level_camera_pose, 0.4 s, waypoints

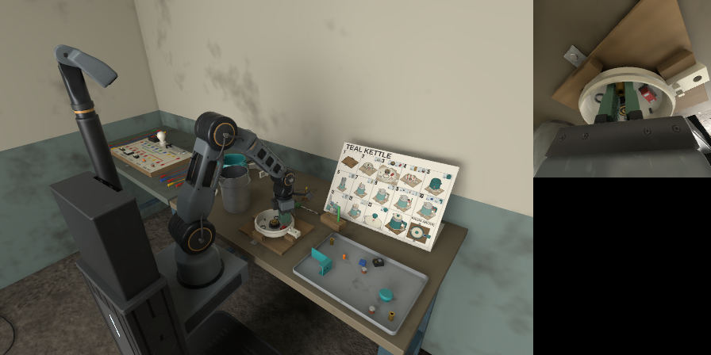R 31 695 950, 0 100 0, 29 0 -96, 12. Base. Camera 736, -3 47 88, 100 6 0
R508674488500600500529500404012 B500500500

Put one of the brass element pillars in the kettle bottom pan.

R508675488500600500530500404022 B500500499
